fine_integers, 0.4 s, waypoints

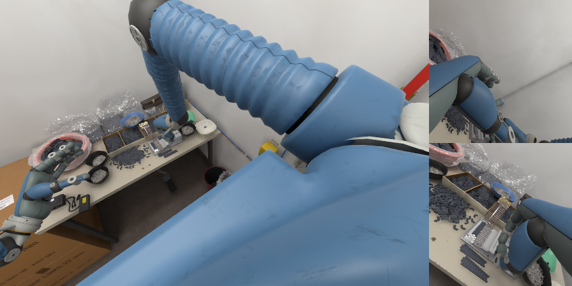R 778 -206 77, 8 0 -100, 99 14 8, 0, tips 30 62 176, 33 89 179, 11 71 107, -18 67 96. L 682 176 290, 8 -99 13, -100 -8 -3, 154, tips 26 17 196, 37 -167 199, 7 -168 200, -22 -169 194. Camera 85 -44 817, 51 -39 -77, -60 -80 1
77789,-20616,7660,20236,23289,830,0,2958,6180,17584,3286,8950,17914,1104,7091,10739,-1840,6668,9582,68232,17576,28979,11542,-10996,13484,15360,2642,1728,19639,3709,-16703,19851,700,-16765,19956,-2208,-16859,19365

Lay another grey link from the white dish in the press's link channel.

77929,-15568,6484,20246,23287,933,0,2961,6395,17480,3367,8557,17698,1101,7106,10690,-1842,6662,9506,68230,17546,28969,11544,-11016,13494,15360,2641,1728,19639,3710,-16703,19851,701,-16765,19956,-2209,-16859,19365
